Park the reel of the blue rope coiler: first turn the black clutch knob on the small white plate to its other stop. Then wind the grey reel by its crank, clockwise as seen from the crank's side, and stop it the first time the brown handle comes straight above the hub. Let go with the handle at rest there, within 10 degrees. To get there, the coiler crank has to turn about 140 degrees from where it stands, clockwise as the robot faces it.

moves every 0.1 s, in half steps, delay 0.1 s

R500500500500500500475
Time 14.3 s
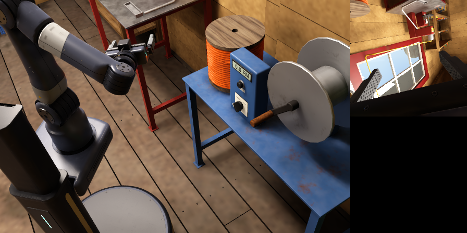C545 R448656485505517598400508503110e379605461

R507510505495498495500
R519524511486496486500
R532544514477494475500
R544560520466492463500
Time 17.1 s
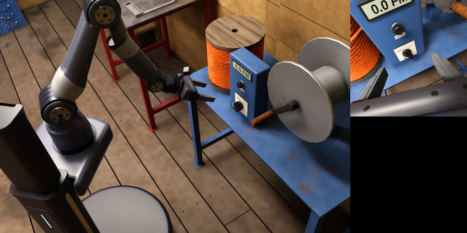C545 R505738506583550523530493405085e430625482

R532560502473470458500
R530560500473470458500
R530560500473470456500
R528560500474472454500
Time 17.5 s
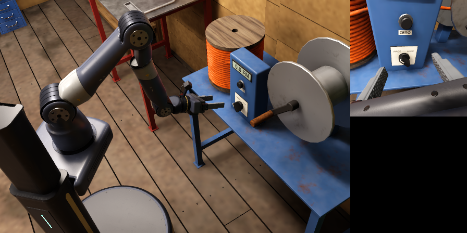C545 R512752507589528534543462418085e450648484

R522556499477476457500
R518552498479478459500
R514542500482482465500
R508530499487488474500
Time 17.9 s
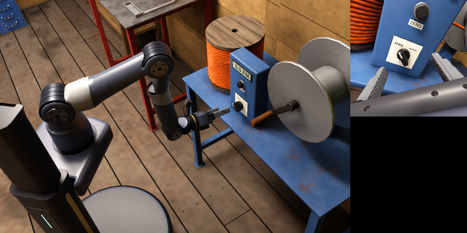C545 R517764507588507547540436435085e463673479

R502516500492494485500
R500506498497498494500
hold
R500498500
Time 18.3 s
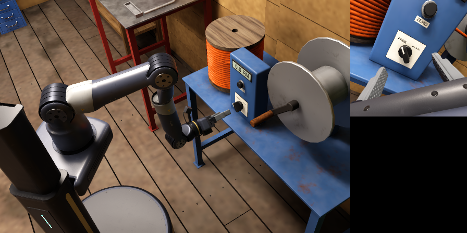C545 R518768507586500551536429440085e466683476

hold
hold
R498498500
R498496500
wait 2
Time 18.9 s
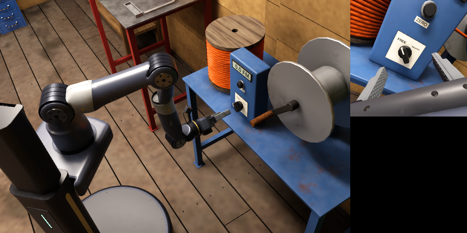C545 R518767507586500551536429440085e466683476

R502500502500500500460
R522504517502500500460
R544510532502500500460
R555512539500500500460
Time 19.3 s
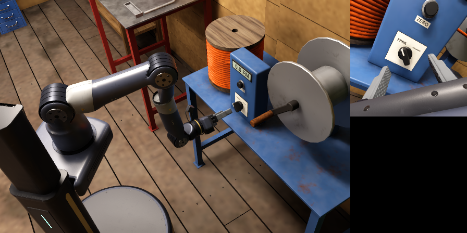C545 R521768510586500551536430439067e465683477

R555510539500500500460
R545504530500500500460
R528500518500500500460
R513498508500500500464
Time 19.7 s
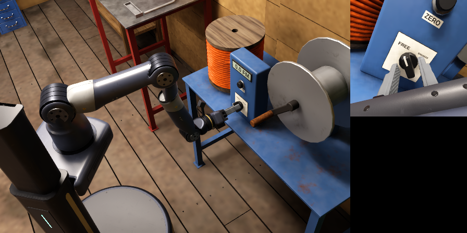C545 R532770517586500551536430439031e465687482

hold
hold
R498498498502500502500
R498498498519500511500
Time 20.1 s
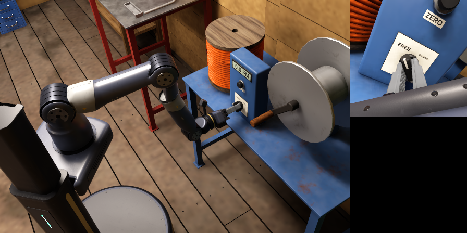C545 R533770518586500551536430438014e465688483

R498498498539500523500
R498498498560500536500
R498498498577500546500
R498498498588500552500
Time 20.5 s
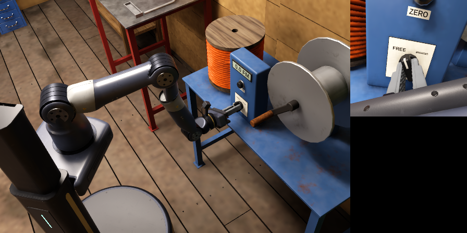C545 R533770518586499551547463420014e465688483

R498498498588500552500
R498498498588500552500
R498498498586500551500
R498498498575500544500
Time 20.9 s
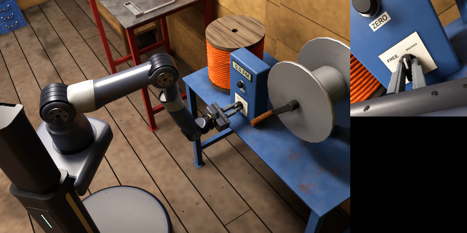C545 R533770518586499551547538421014e465688483

R498498498558500536500
R498498498534500520500
hold
hold
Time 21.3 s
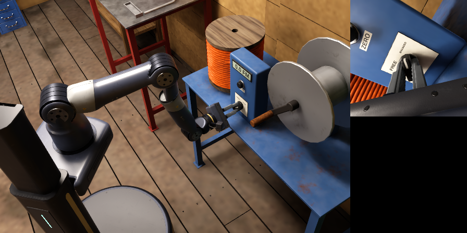C545 R533770518586499551536572440014e465688482

R496498498500500502540
R493498495500500502540
R477498489500500502536
R460498479496500501500
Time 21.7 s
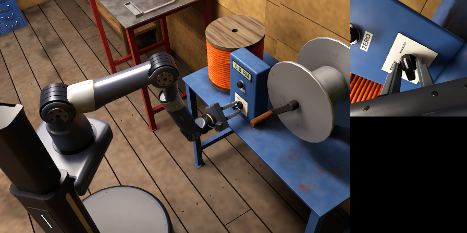C545 R532770517586500551535572440033e465687482

R449496461481502504500
R446490449465502508500
R457484442456504510500
R471480440454504510500
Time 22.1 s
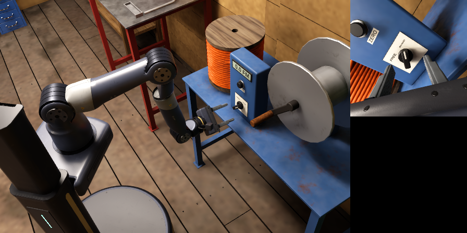C545 R522769508587513548531561428055e465679478

R484476439452504512500
R492472440452504512500
R498470441452504512500
R502468442452504512500
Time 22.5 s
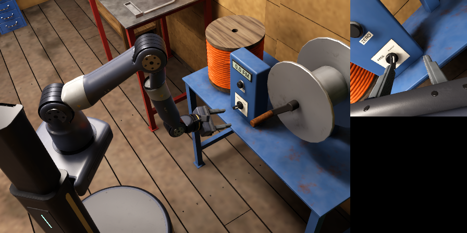C545 R519764495586535537525534409055e460661471

R506466440454504512500
R508466440454502514500
R512464441454500514500
R516460440454498516500
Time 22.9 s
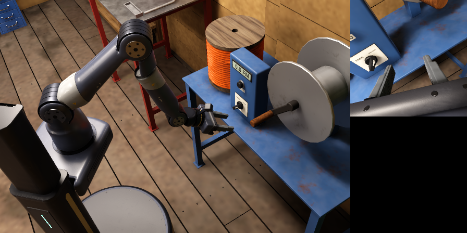C545 R521757482583552520522503402055e452646468

R518460438455496518500
R524460437459492523500
R534462442464488528500
R547468450472486533500
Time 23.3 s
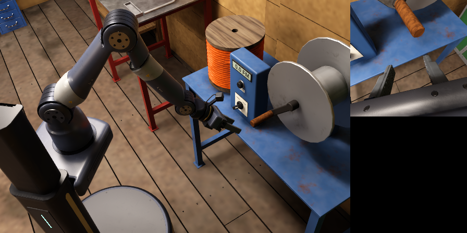C545 R527748469574568504528475407055e444635464

R566486476478482533500
R576506504484480530500
R574518524493484521500
R560522532
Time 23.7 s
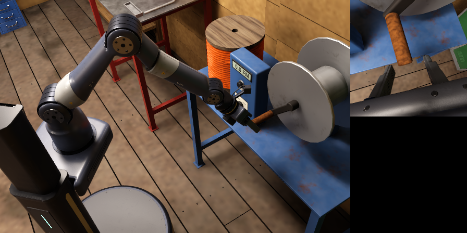C545 R542747466556583502546470417055e446638463

R545518528500496502500
R532512520500498500500
R517506510
hold
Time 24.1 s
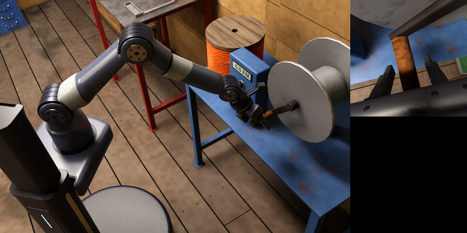C545 R551750472554584503549471418055e453647465

hold
hold
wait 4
R498498500500500500460
R498498500500500500460
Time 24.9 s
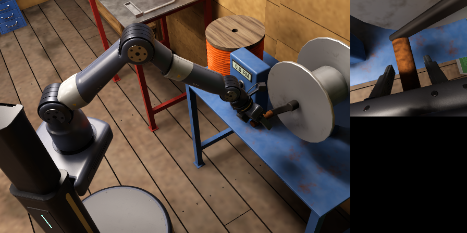C545 R551751472554584503549471418055e453648465

R498498500500500500460
R498498500500500498460
R498498502500500498467
hold
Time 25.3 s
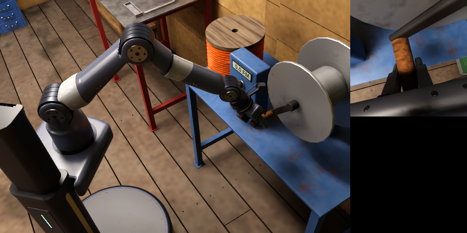C545 R551751472555583503549471418026e453647465

hold
hold
R493494505
R488482517
R480466528
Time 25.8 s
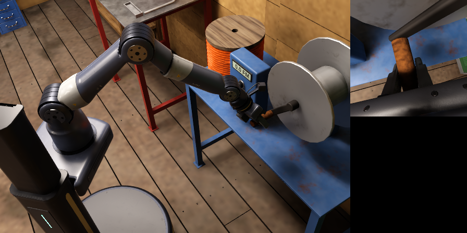C545 R551750472555584503548472417026e453647465

R477448535
R478438533
R482432528
R485428520
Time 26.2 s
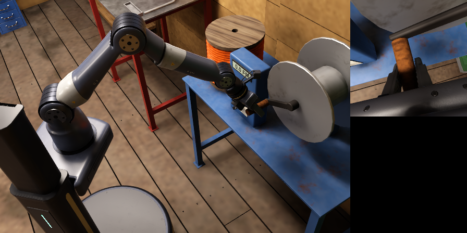C545 R547740479554584503548472417025e448640468

R490422513
R496422503
R501424494
R506424485
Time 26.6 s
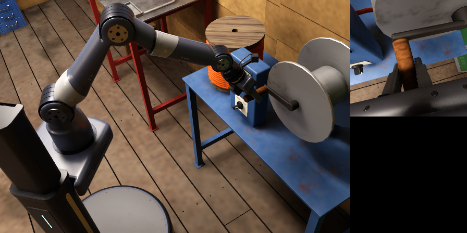C545 R545725481554584503548472417025e441633469

R511422475
R517428464
R522434454
R527448447
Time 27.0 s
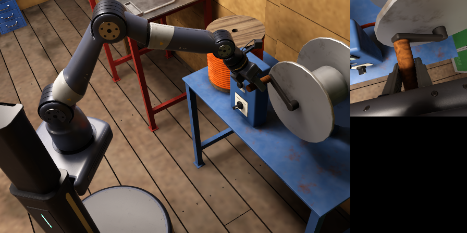C545 R547710478554584504549473417025e437629468

R532452438
R535464430
R535476430
R533488436
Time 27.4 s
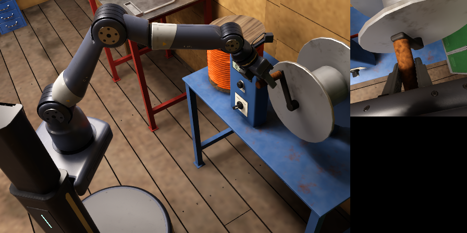C545 R553699467555584504549472417025e439629463

R530494437
R525500451
R517504464
R509504477
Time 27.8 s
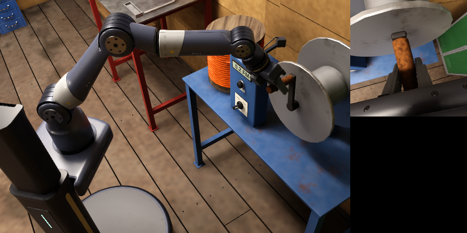C545 R560696457555583503548471417025e443634458

hold
hold
hold
hold
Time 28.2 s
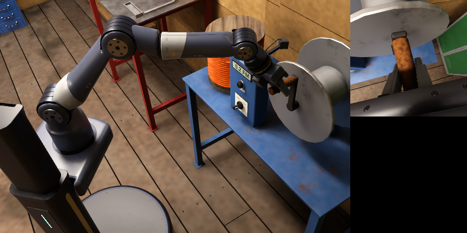C545 R560697456555584504548472417025e444636457

R499502494498498500540
R497500494498498500540
R491490493498498500540
R482474498498498498540
R466454498498500498536
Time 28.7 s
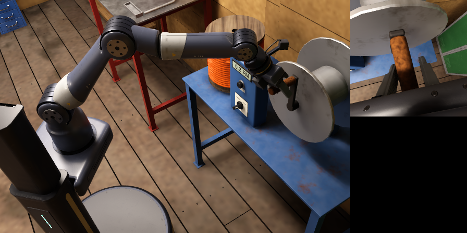C545 R560696455555584504549472417043e444635457

R450438496
R439434490500500500500
R433442485
R430450479
